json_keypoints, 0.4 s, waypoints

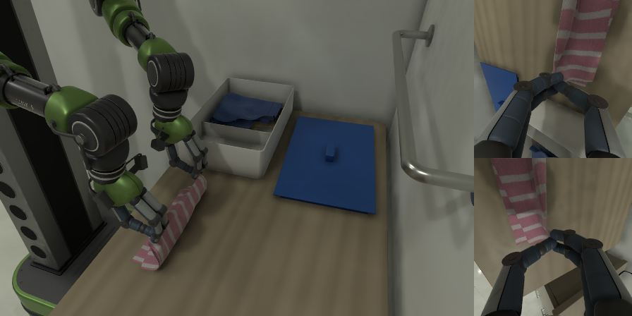R 482 -255 77, 47 5 -88, 88 2 47, 0, tips 0 -3 140, 12 5 144, -12 5 144. L 480 -58 78, 48 -3 -88, -88 -2 -48, 0, tips 0 9 142, 12 7 142, -12 3 143. Base. Camera 785 -626 574, -28 76 -58, 94 34 -1
{"right": {"points": [425.8, -261.0, 182.8, 473.5, -255.4, 72.4, 491.1, -254.9, 81.8], "thumb": [0.0, -2.8, 140.1], "index": [11.5, 4.5, 143.6], "middle": [-11.5, 5.0, 143.6]}, "left": {"points": [422.8, -54.8, 183.4, 471.2, -58.2, 73.2, 488.8, -57.8, 82.7], "thumb": [0.0, 9.1, 141.5], "index": [11.5, 6.9, 142.4], "middle": [-11.5, 3.0, 143.3]}, "base": [0.0, 0.0, 0.000]}

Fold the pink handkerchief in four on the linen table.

{"right": {"points": [452.5, -260.5, 159.1, 497.0, -254.9, 47.3, 514.9, -254.5, 56.2], "thumb": [0.0, 17.7, 126.8], "index": [11.5, -13.7, 133.1], "middle": [-11.5, -13.4, 133.4]}, "left": {"points": [449.2, -54.4, 158.8, 494.1, -57.1, 47.1, 512.0, -56.8, 56.1], "thumb": [0.0, -14.8, 126.7], "index": [11.5, 24.5, 130.6], "middle": [-11.5, 22.0, 131.3]}, "base": [0.0, -0.1, 0.000]}
